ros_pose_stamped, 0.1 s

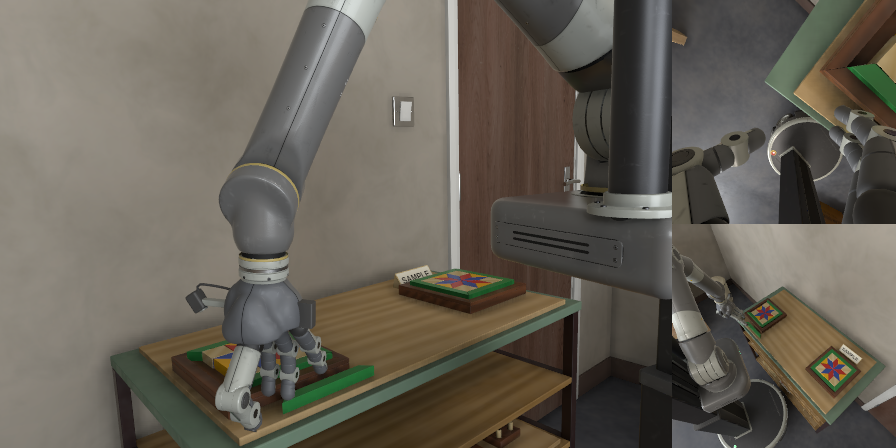R 177 499 863, 4 5 -100, 75 -66 0, 86, tips 0 -35 157, 30 75 178, 0 74 178, -30 124 157. Base. Camera -400 635 1182, 91 -39 -14, -40 -92 -5
pose: {position: {x: 0.1773, y: 0.4988, z: 0.8633}, orientation: {x: -0.910, y: -0.413, z: -0.029, w: 0.015}}
gripper: {position: 0.0857}
thumb: {thumb_x: 0.0000, thumb_y: -0.0348, thumb_z: 0.1574}
index: {index_x: 0.0303, index_y: 0.0749, index_z: 0.1781}
middle: {middle_x: 0.0000, middle_y: 0.0742, middle_z: 0.1780}
ring: {ring_x: -0.0303, ring_y: 0.1242, ring_z: 0.1569}
base: {forward: 0.0000, left: 0.0000, turn_left: 0.000}

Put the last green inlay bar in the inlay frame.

pose: {position: {x: 0.1776, y: 0.4980, z: 0.8441}, orientation: {x: -0.910, y: -0.413, z: -0.033, w: 0.013}}
gripper: {position: 0.0862}
thumb: {thumb_x: 0.0000, thumb_y: -0.0351, thumb_z: 0.1574}
index: {index_x: 0.0303, index_y: 0.0746, index_z: 0.1781}
middle: {middle_x: 0.0000, middle_y: 0.0739, middle_z: 0.1781}
ring: {ring_x: -0.0303, ring_y: 0.1242, ring_z: 0.1571}
